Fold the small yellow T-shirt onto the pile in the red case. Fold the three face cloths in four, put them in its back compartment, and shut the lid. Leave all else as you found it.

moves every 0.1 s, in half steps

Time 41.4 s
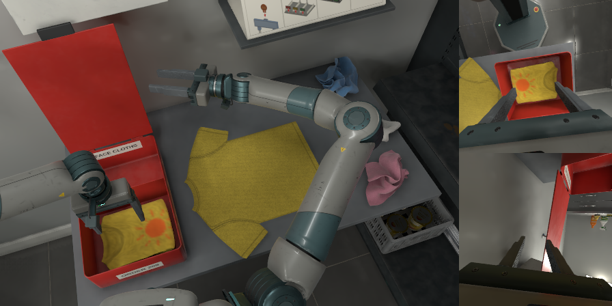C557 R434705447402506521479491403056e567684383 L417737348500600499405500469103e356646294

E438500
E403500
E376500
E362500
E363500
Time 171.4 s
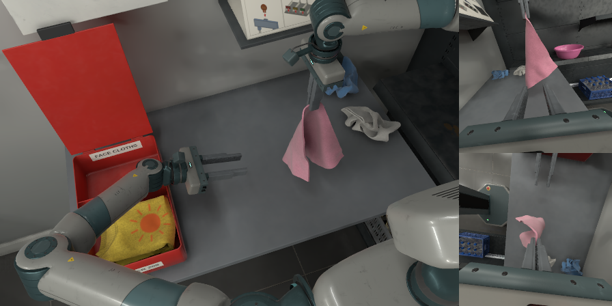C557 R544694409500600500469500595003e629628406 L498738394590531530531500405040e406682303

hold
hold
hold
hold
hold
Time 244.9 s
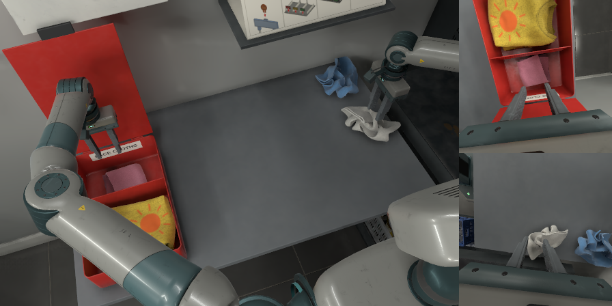C557 R605749446500600500469500595039e673665397 L397741408500600499405500469049e415659325

L501498498
hold
R500498500500500500503 L503498497501500498500
R498500506500506500500 L514492494500494494500
R494502513501512503500 L530486491499486489500
R491504522503520505500e490508505 L550480489499478483500e496490494
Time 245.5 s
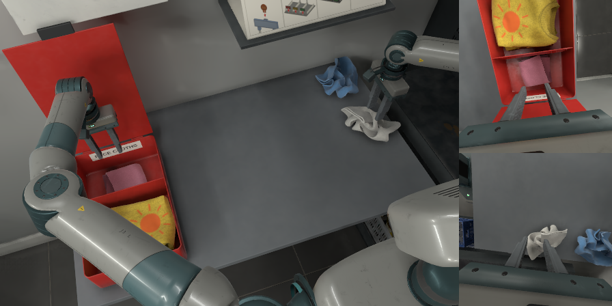C557 R604749447500600500472500596042e673665397 L398740408502600500406502466049e414659325

R486504529503526505500 L564476485499470477500
R487504534503530505500 L573474482500466475500
R485506535503532505503 L575474482498466472500
R485506533504532506500 L575476482498466472500
R486506531504532506500 L576476485499466470497
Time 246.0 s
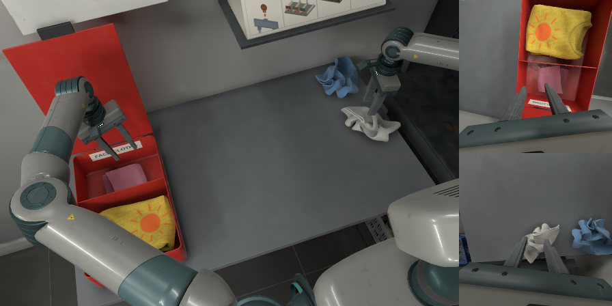C557 R601751454496600502492498600045e669667399 L413735405520598502418517445049e411657319

R488506530504530506500 L576480485499464470500
R491508529504530506500 L576480485499464470500
R489508526504530506500 L576484485498466472500
R490508524504532506503 L576486485500466473500
R491508522503532505500 L576488487500466473500
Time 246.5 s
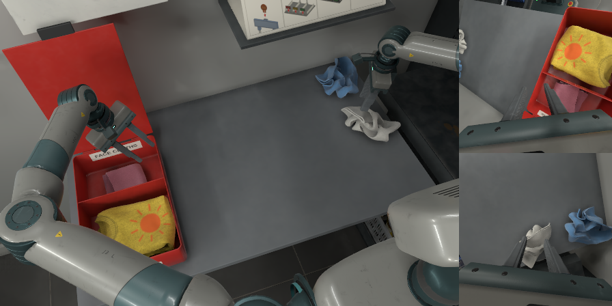C557 R599753460493600506516495599048e666669400 L429732402538592509440531426046e407659311

R493508521503530505500 L576490487499466470500e485510468
R494508517503526505500 L576492487493470468500
R495510515503522505503 L576494485488474467500
R497510516503518505500 L578496485484476465500
R497510516501518504500 L579498483482478465500
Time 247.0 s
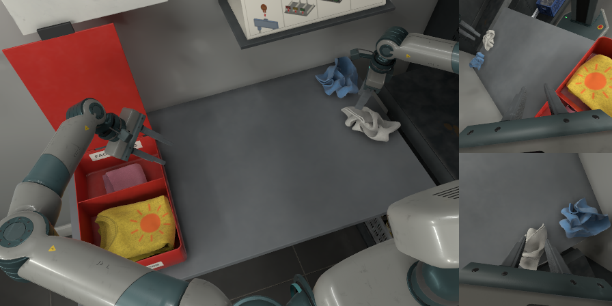C557 R597755464491599508533495594051e665671401 L443731400553584514464538415046e405661305

R495510515501516504500 L579500483482478465500
R496510513501516504500 L578500485484478465500
R496512513501516504500e483504507 L578502485484478465500
R498512512501518504503 L576504485484478465503
R498512512501518504500 L576506485482478465500
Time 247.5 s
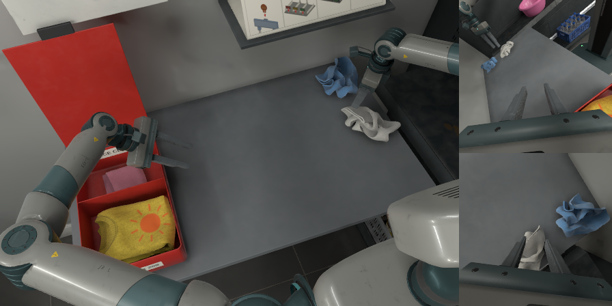C557 R596758468489599510546496589054e663672402 L462732397572568515490531405049e404667303

R499512510501518504500 L576508485482478465500
R497514510501516503500 L578510487482478465500
R498514508501516503500 L578510487484478465500e502538492
R498512508501516504500 L575512489484478465500e504538495
R499512508501516504504 L575514489484478465500
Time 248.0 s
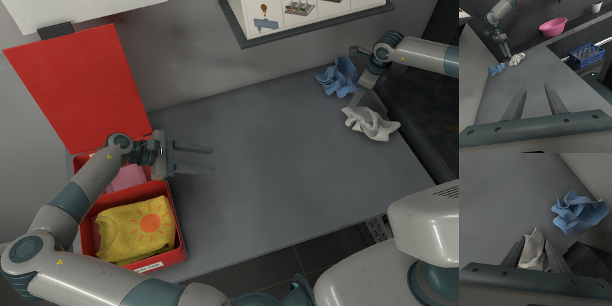C557 R596761470488599512557497582054e661674402 L478734394584550520513518402049e404675301

R500512506501518504500 L575518489484476465500
R501514504501516504500 L575520490484478465500
R501512503501514503500 L562518491486482470500
R502510501501510503500 L546514494490486478500
L527506496494490487500
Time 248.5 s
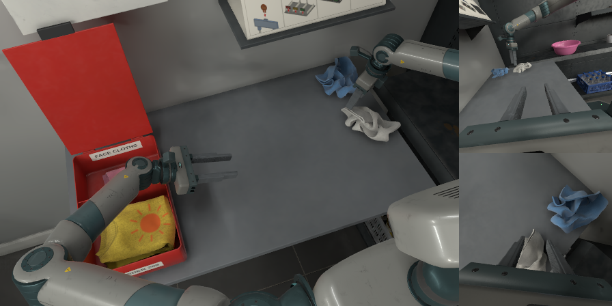C557 R596764472486598513566499575058e661676402 L492738393590533528529502404049e405685298

hold
hold
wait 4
R503498499
L499498497
hold
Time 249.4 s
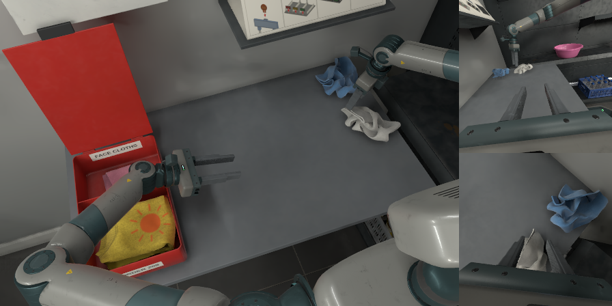C557 R596765472486598514566499575058e661676402 L494739392590531530531500405049e405686298

hold
hold
R500510500
R497524501
R495544503
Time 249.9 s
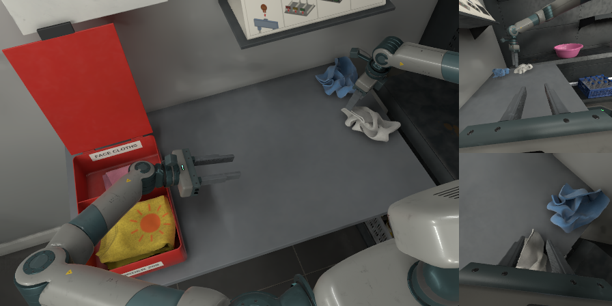C557 R596767472486598514566499575058e661677402 L493739392590531530531500405049e405686297

R492556504
R492564506
R492562506
R492552504
R497538503
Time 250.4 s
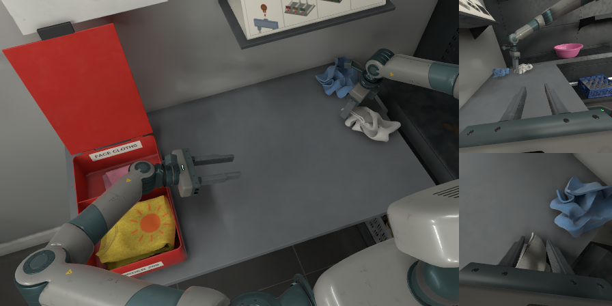C557 R594780474486598513566499575058e655684403 L493739392590531530531500405049e405686297

R497522501
hold
hold
hold
R501498498500502500487
hold
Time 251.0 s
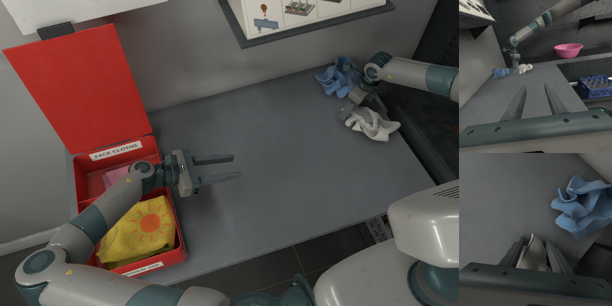C557 R594782474486598514567499575056e654686403 L493739392590531530531500405049e405686297

hold
hold
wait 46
R501498498500500500490
R501498498500500500490
R501498498500500500490
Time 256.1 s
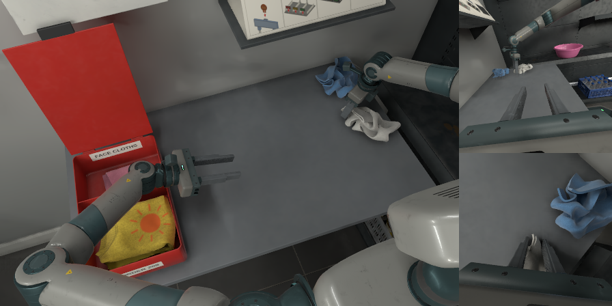C557 R594782474486598514567499574035e654686403 L493739392590531530531500405049e405686297

R501498498500500500490
hold
R501498498502500501497
hold
hold
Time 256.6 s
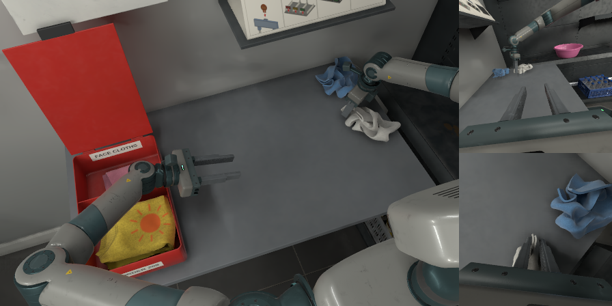C557 R593782474486598514567499574022e654686403 L493739392590531530531500405049e405686297

hold
hold
R501496498500500500490
R501496498500500500490
hold
hold
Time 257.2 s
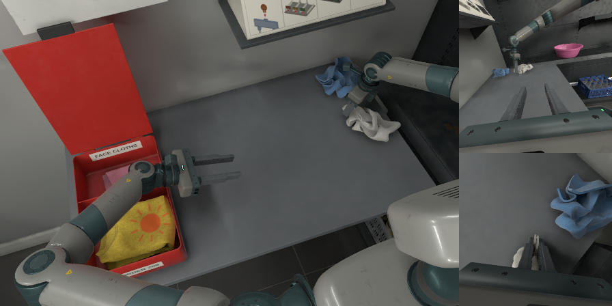C557 R593782474486598514567499574012e654686403 L493739392590531530531500405049e405686297

hold
hold
R501498498500500500494
R501498496500500500494
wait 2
R503498499
hold
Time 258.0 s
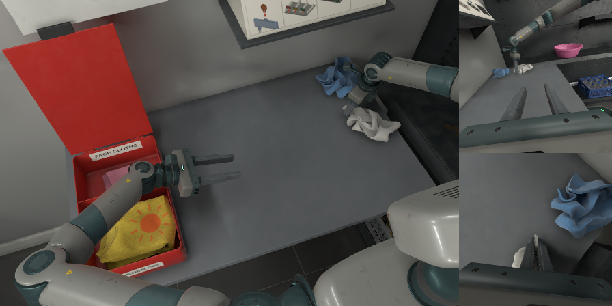C557 R594782474486598514567499574007e654686403 L493739392590531530531500405049e405686297

hold
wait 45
R502480492498496499500
R502458486499492497500
R504430476497488495500
R504412468497486495500
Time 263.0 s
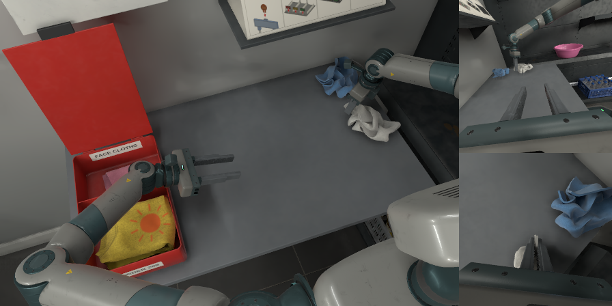C557 R594778473487598513565499576007e656683403 L493739392590531530531500405049e405686297

R502404461497482495500
R499402458497478495500
R492402453497474497500
R489404450494470498500e520448498
R484404444494470498500
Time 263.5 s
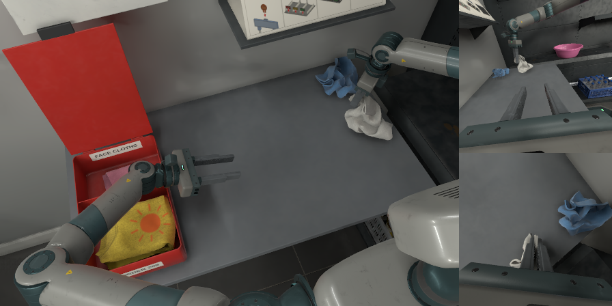C557 R593757464488599510551498586007e664672401 L493739392590531530531500405049e405686297

R479406441494470498500
R473408439496470499500
R472410438496468499500
R467412439496468499500
R465416438494470498500
